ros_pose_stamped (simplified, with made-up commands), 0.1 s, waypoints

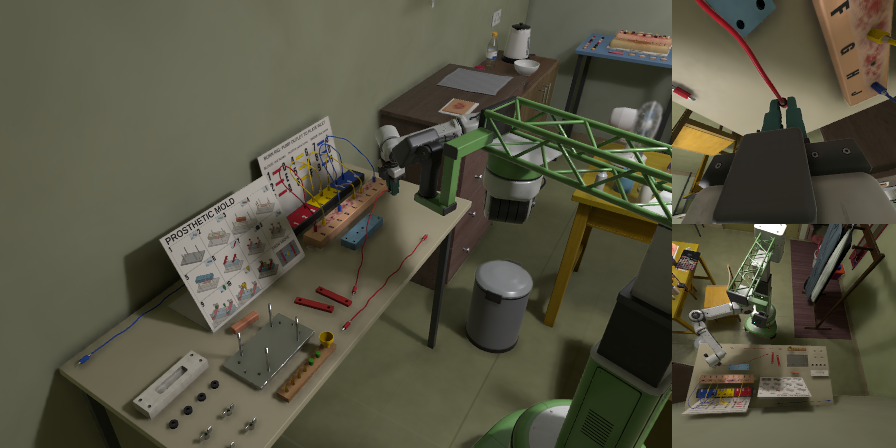R 841 -112 101, 3 -21 -98, 99 -12 6, 11. Base. Camera -275 1103 1086, 63 -53 -57, -65 -76 -1
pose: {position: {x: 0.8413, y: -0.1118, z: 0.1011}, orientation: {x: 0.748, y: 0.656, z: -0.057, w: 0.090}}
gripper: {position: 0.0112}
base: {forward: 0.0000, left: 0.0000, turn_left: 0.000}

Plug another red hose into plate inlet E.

pose: {position: {x: 0.8737, y: -0.0738, z: 0.1111}, orientation: {x: 0.845, y: 0.522, z: 0.110, w: -0.027}}
gripper: {position: 0.0004}
base: {forward: -0.0001, left: -0.0002, turn_left: 0.000}
